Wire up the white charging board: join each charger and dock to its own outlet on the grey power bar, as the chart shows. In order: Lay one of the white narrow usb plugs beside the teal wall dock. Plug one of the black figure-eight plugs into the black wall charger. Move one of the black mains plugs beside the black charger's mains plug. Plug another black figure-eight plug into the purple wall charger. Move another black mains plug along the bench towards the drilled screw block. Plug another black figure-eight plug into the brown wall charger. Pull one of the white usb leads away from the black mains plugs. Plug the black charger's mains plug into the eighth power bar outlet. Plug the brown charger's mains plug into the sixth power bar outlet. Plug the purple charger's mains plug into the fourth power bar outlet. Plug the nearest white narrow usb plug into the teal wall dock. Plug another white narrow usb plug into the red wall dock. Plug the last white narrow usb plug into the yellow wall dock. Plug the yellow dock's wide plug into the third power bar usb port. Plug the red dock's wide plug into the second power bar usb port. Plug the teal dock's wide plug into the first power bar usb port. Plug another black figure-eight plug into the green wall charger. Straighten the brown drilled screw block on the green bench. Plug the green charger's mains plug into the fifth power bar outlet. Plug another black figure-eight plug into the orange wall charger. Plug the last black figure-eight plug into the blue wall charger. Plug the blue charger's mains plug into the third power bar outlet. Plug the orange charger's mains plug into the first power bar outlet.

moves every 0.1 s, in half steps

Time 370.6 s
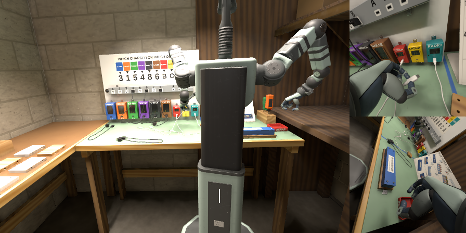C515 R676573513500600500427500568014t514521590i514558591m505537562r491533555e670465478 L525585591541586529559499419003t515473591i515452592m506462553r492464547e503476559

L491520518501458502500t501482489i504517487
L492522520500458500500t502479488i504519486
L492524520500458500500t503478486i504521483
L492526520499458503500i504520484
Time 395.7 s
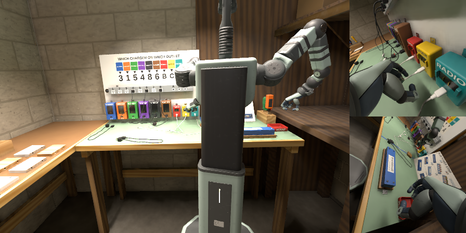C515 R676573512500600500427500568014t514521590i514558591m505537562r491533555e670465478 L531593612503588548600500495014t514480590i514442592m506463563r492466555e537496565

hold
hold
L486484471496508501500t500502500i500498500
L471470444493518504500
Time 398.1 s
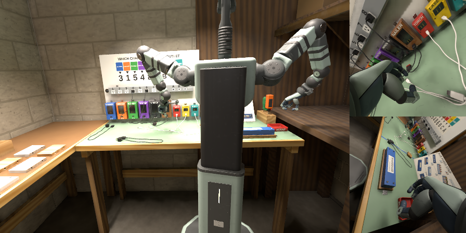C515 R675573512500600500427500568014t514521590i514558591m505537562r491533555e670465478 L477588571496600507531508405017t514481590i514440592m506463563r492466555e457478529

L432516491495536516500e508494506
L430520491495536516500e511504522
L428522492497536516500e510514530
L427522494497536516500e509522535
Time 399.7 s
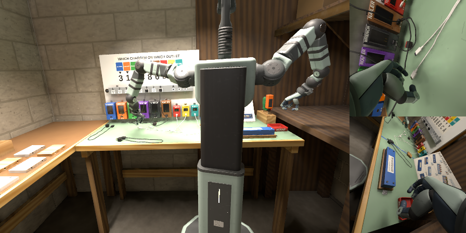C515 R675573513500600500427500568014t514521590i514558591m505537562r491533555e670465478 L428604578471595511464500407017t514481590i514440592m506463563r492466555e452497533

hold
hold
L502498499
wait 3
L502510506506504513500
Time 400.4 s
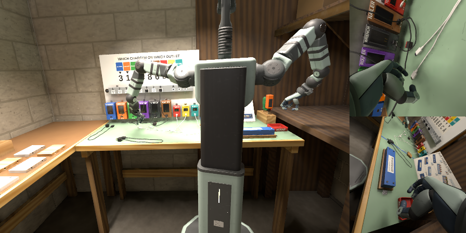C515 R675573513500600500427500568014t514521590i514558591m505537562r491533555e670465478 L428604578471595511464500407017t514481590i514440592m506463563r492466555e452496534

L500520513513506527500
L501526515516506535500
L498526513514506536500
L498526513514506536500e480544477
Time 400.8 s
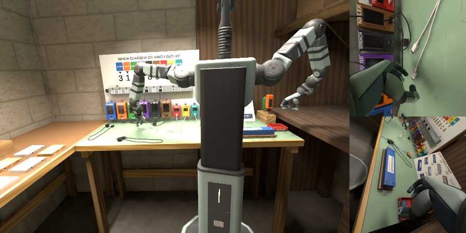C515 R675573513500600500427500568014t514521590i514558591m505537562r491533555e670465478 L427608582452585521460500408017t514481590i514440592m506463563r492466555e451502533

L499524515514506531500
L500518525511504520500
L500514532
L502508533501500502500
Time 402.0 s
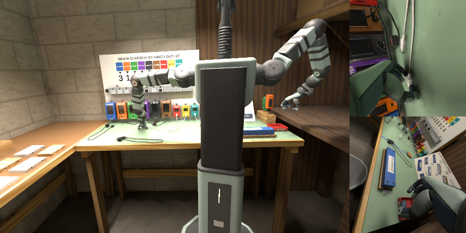C515 R675573512500600500427500568014t514521590i514558591m505537562r491533555e670465478 L427616591441575528457500410017t514481590i514441591m506463563r492466555e445517523

hold
Lt500500501
hold
hold
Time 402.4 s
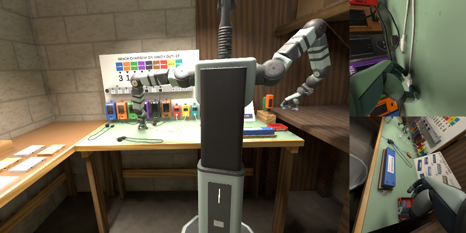C515 R675573512500600500427500568014t514521590i514558591m505537562r491533555e670465478 L427616591441575528457500410017t514481590i514441591m506463563r492466555e445517524

Lt501500501
hold
hold
hold
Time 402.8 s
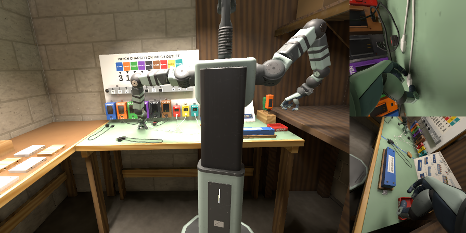C515 R675573512500600500427500568014t514521590i514558591m505537562r491533555e670465478 L427616591441575528457500410017t513481591i514441591m506463563r492466555e445517524

Li499499501
hold
Lt501497500i500503500
Lt501495500i500505500
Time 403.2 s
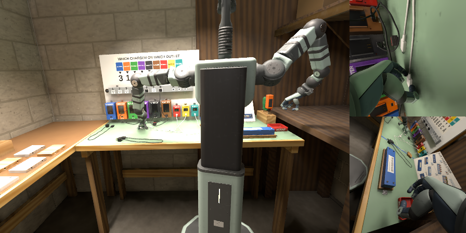C515 R675573512500600500427500568014t514521590i514558591m505537562r491533555e670465478 L427616591441575528457500410016t513480591i514441592m506463563r492466555e445517524

L499500498i501505500
Li501505500
L499498496i501505500
L500492494t501498500i501505500
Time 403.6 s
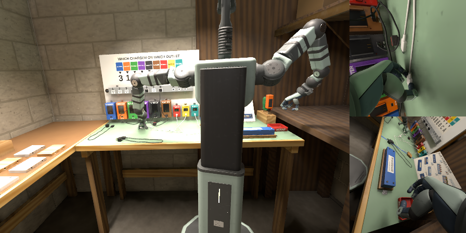C515 R675573513500600500427500568014t514521590i514558591m505537562r491533555e670465478 L427616591441576528457500410008t514476591i515447592m506463563r492466555e445517524

L501486496i500505500
L500480500i500501500
L500482500t500498499i500503499m500500499r500500499
Lt500496498i501505498m500500497r500500497
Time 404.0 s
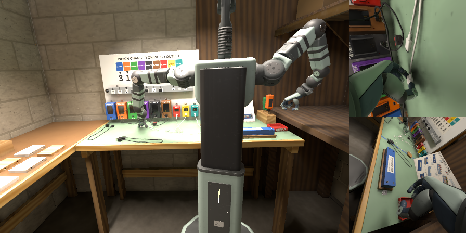C515 R675573513500600500427500568014t514521590i514558591m505537562r491533555e670465478 L427613591441576528457500410007t515476591i515449592m506463562r492466555e446513526

L501496496t500496498
Li501505498m500500497
Lt500496499m500500497r500500498
Lr500500498
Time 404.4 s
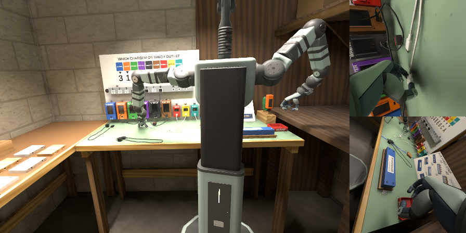C515 R675573513500600500427500568014t514521590i514558591m505537562r491533555e670465478 L427613591441576528457500410006t515475590i515450592m506463559r492466552e447512527

L506490492t501491496i502509495m500500497r500500498
L515476476500504500500t502483491i503516490r500499498
L529456459500508500500t503478487i504520485m500500498
L541438447500512500500m500500498r500499498
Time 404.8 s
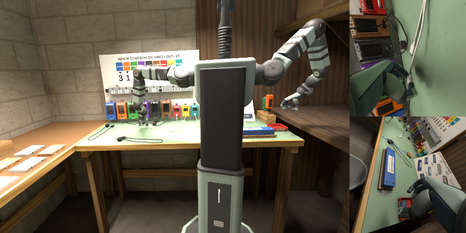C515 R675573513500600500427500568014t514521590i514558591m505537562r491533555e670465478 L431607585442576530454500411006t515475590i516450592m506463555r492465550e449506531

L551422443500516500500i504520486m500500498e533426531
L558416445500522500500t503479488r500499498
L562412452500524500500i504519487m500499498
L565412462499528498500t502481489
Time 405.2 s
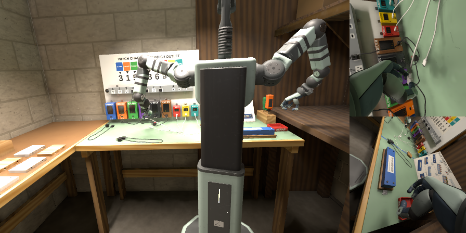C515 R675573512500600500427500568014t514521590i514558591m505537562r491533555e670465478 L443590575447576538441499419006t516475591i515450592m506462553r492464548e457490537

L570412471499532498500t501482490i504517489r500499499
L575412478499534498500t501483490e549430507
L577414485500534500500t501483491i504516490e544422486
L579418491500534500500t501484491e548420480
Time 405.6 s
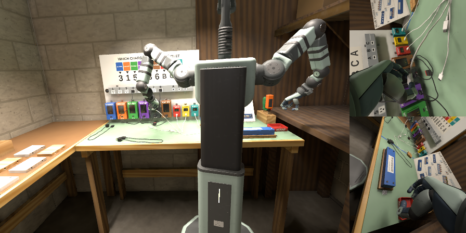C515 R675573513500600500427500568014t514521590i514558591m505537562r491533555e670465478 L459572572457576548424499435006t515475591i515450592m506462553r492464547e467475538

L582422494499536498500i503515490
L588424499499538498500i503515491
L592430506497538499500
L594438511497538499500
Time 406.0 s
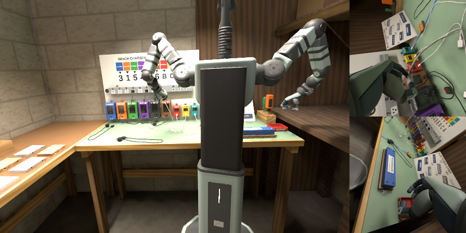C515 R675573513500600500427500568014t514521590i514558591m505537562r491533555e670465478 L478557573472577557410499456006t515475591i516450592m506462553r492464547e481461536

L598444516497538499500
L597450521499538498500
L598456529499538498500
L597462538497536499500
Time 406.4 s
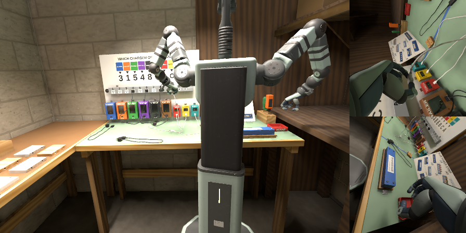C515 R675573512500600500427500568014t514521590i514558591m505537562r491533555e670465478 L499547579488578561402500482006t515475591i516450592m506462553r492464547e498452535

L594470549497534499500
L588480562499530498500e547500508
L574492577499524498500e527510519
L555502591500516500500
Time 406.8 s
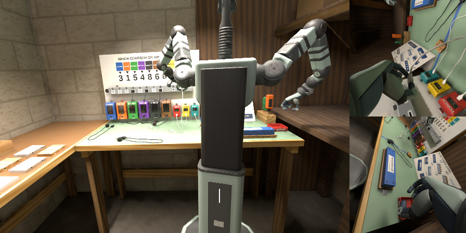C515 R676573512500600500427500568014t514521590i514558591m505537562r491533555e670465478 L517544593501579561400500502006t515475591i516450592m506462553r492464547e509452537

L539510601500510500500
L527512603
L518510595502502499500
L508506575
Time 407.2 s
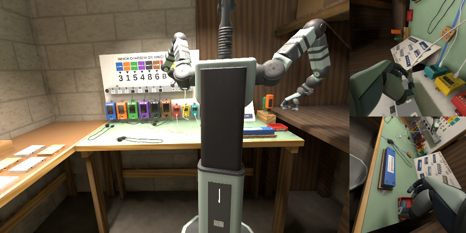C515 R676573513500600500427500568014t514521590i514558591m505537562r491533555e670465478 L523547614503579561400500506006t515475591i516450592m506462553r492464547e511460547

L502500550
L497498522
hold
hold
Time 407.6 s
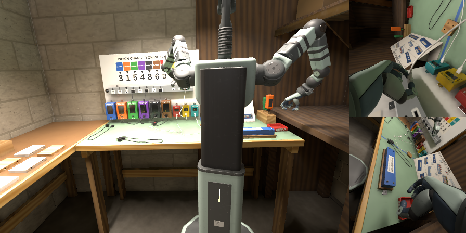C515 R675573512500600500427500568014t514521590i514558591m505537562r491533555e670465478 L523547618503579561400500505006t515475591i516450592m506462553r492464547e510463550

hold
hold
hold
L497500499
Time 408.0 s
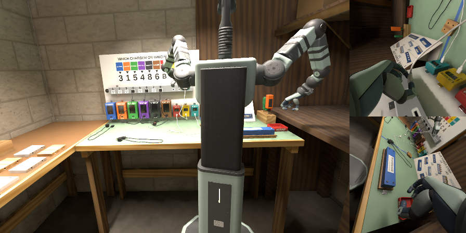C515 R676573513500600500427500568014t514521590i514558591m505537562r491533555e670465478 L523547619503579561400500505006t515475591i516450592m506462553r492464547e510463550

L495500497
hold
hold
L499498498
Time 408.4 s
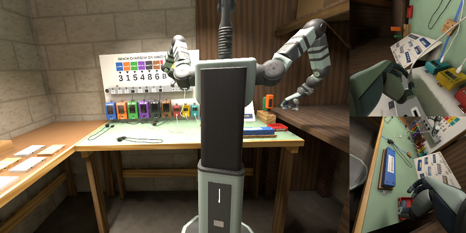C515 R675573512500600500427500568014t514521590i514558591m505537562r491533555e670465478 L522547618503579561400500505006t515475591i516450592m506462553r492464547e510463550

hold
hold
hold
hold
L501498508506502498500
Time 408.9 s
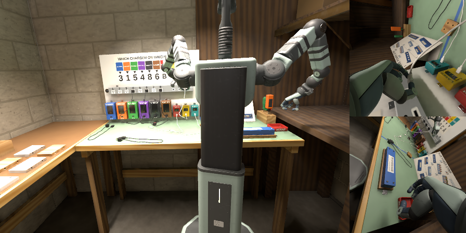C515 R676573513500600500427500568014t514521590i514558591m505537562r491533555e670465478 L523547619503579561400500505006t515475591i516450592m506462553r492464547e510463550

L502496520510502497500
L504496524508500498500
L503496522
L503498516
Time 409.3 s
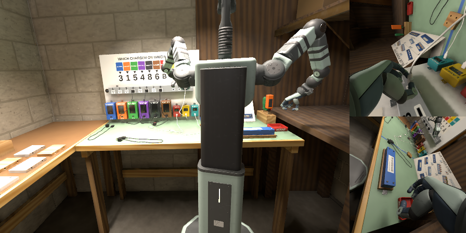C515 R675573513500600500427500568014t514521590i514558591m505537562r491533555e670465478 L524546623504576565400501506006t515475591i516450592m506462553r492464547e509465552

L500498513
L499498509
L497498505
L499500504t502484492i503516490
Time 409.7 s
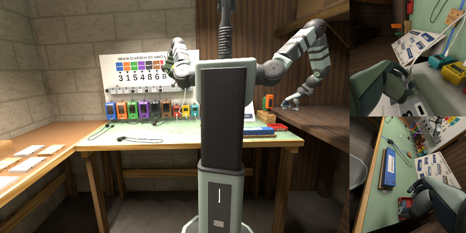C515 R675573512500600500427500568014t514521590i514558591m505537562r491533555e670465478 L524546625504576565400501506006t515475591i516450592m506462553r492464547e508466553

L500500506
hold
L497500505
hold
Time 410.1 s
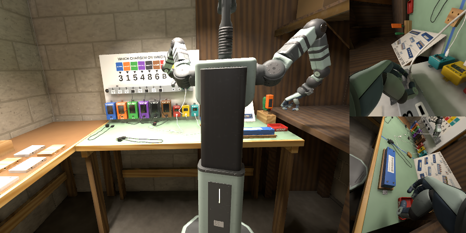C515 R676573512500600500427500568014t514521590i514558591m505537562r491533555e670465478 L524546626504576565400501506006t516475591i515450592m506462553r492464547e508466553

hold
hold
L498500501502502508500
L501500496504504513500
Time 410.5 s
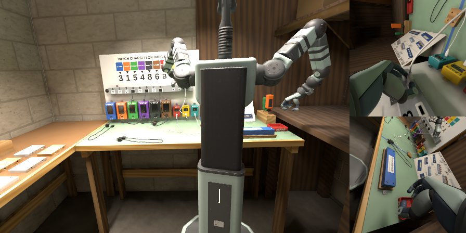C515 R675573512500600500427500568014t514521590i514558591m505537562r491533555e670465478 L524546626503576565400499506006t516475591i515450592m506462553r492464547e509466553

L501500496505504515500t500483491i504516489
L501500497504502513500
L500498500
L501498502
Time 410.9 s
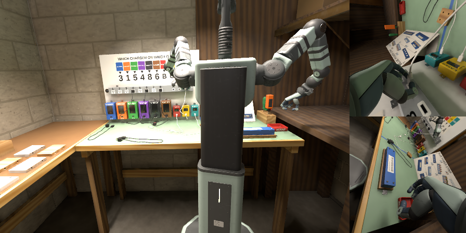C515 R675573512500600500427500568014t514521590i514558591m505537562r491533555e670465478 L524546626498574567401490508006t516475591i515450592m506462553r492464547e514464552

L501500504
L501500504501500502500
L500498506500500500500
L498498507
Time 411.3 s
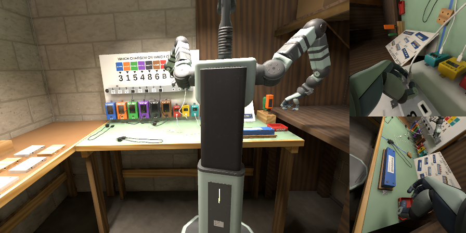C515 R675573512500600500427500568014t514521590i514558591m505537562r491533555e670465478 L524546626497574567401489508006t517475591i515450592m506462553r492464547e514464552

L498498507501502497500
Lt499482491i504517489
Lt499482490
L500500506500500500500
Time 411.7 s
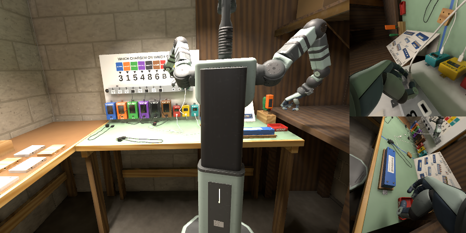C515 R675573512500600500427500568014t514521590i514558591m505537562r491533555e670465478 L524546626499574567401491508006t517475591i515450592m506462553r492464547e513465552

hold
hold
L501500504501502502500
L503502501501502504500
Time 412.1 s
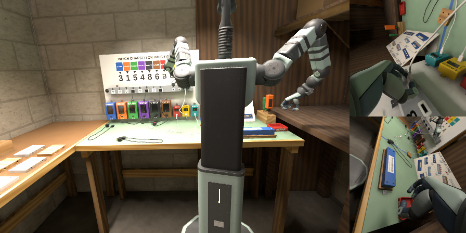C515 R675573512500600500427500568014t514521590i514558591m505537562r491533555e670465478 L524546626499574567401490509006t517475591i515450592m506462553r492464547e513465552

L503502501502502506500
L504502501499504504500
hold
L507502502
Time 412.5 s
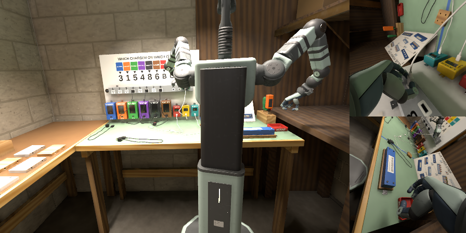C515 R675573512500600500427500568014t514521590i514558591m505537562r491533555e670465478 L524546626497574567401488510006t517475591i515450592m506462553r492464547e514465552

L506500504t498482491
L504500505
hold
L504498505502500499500
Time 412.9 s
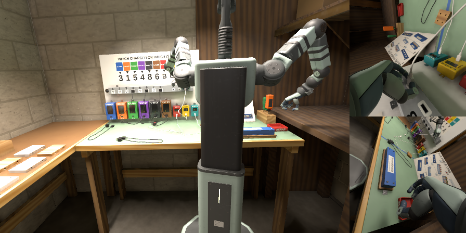C515 R675573512500600500427500568014t514521590i514558591m505537562r491533555e670465478 L524546626498574567401488510007t517475591i515451592m506462553r492464547e514465552

Lt497483491i503516490
hold
L502500506
L502500508501502504500
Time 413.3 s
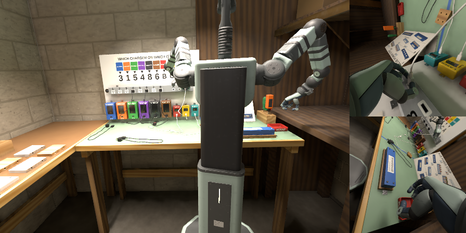C515 R675573512500600500427500568014t514521590i514558591m505537562r491533555e670465478 L524546626498574567401488510007t517476591i516451592m506462553r492464547e514465552

L501498508501502508500
L501498510500502500500
L500498513499500492500
L498498513501500497500
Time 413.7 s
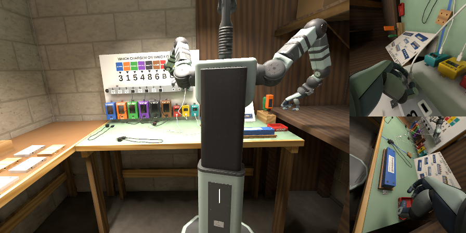C515 R675573512500600500427500568014t514521590i514558591m505537562r491533555e670465478 L524546627499575567401489510007t517476591i516451592m506462553r492464547e513466553

L498500513503500510500
L500500513502500508500
L500498513502500499500t497482490
hold
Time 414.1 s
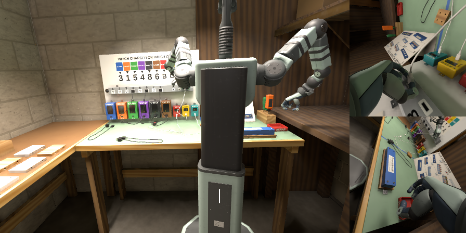C515 R676573512500600500427500568014t514521590i514558591m505537562r491533555e670465478 L524546627497574567401487510007t517476591i516451592m506462553r492464547e514465553

hold
hold
hold
L500500513501500508500
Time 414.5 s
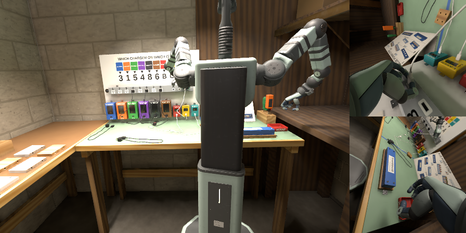C515 R675573512500600500427500568014t514521590i514558591m505537562r491533555e670465478 L524546627497574567401487510007t517476591i516451592m506462553r492464547e514465553

L502500514502502512500
L499498515501502504500
L497498516502500493500
L497500516502500499500
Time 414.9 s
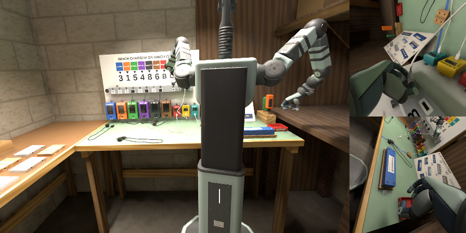C515 R676573512500600500427500568014t514521590i514558591m505537562r491533555e670465478 L524546627496574567402486510007t517476591i516451592m506462553r492464547e515466553

L499504515502500508500
L501502515501500497500
L498498513501500483500
L498498513500502487500t496481489i502517489
